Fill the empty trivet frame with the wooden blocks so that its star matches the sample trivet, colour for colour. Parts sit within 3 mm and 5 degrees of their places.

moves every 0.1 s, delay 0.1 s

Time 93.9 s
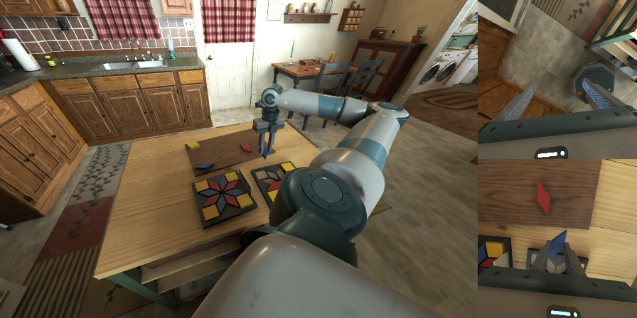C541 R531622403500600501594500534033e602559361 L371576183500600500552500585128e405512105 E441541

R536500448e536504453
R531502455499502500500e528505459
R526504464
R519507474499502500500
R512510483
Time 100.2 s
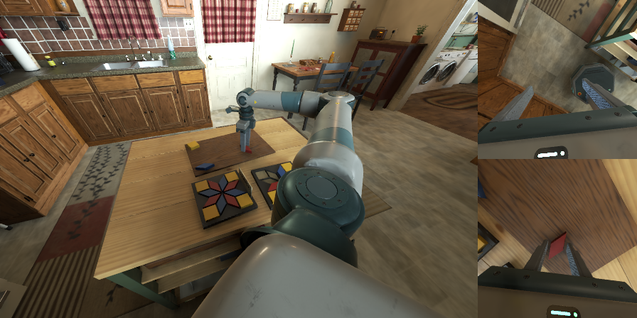C541 R507633427501600500541500591048e577557381 L371576183500600500552500585128e405512105 E441541

hold
R500499499500500500476
hold
hold
hold
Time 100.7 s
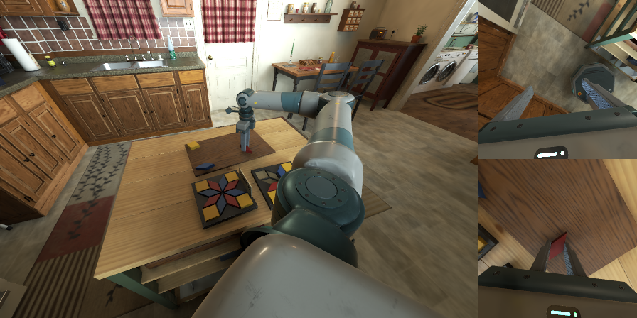C541 R506633427501600500541500591033e577557381 L371576183500600500552500585128e405512105 E441541

R501498499
R501493499
R501487499
R502481497
R504478493
R509478485
R514480477
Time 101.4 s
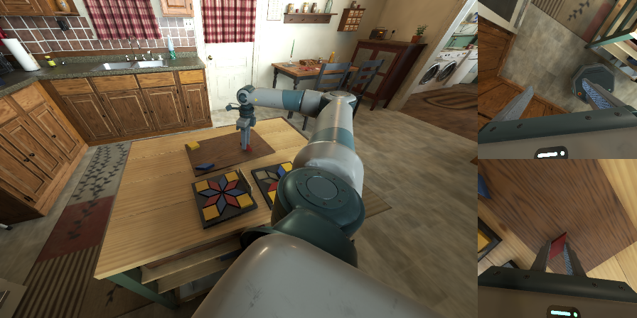C541 R507628427500600500541500591033e578557380 L371576183500600500552500585128e405512105 E441541

R522485466500501500500e529502482
R527490457e536505476 Le499501501
R533494448500502500500e542506470
R536497443499502500500e545504465
R538499439499503500500e545505461
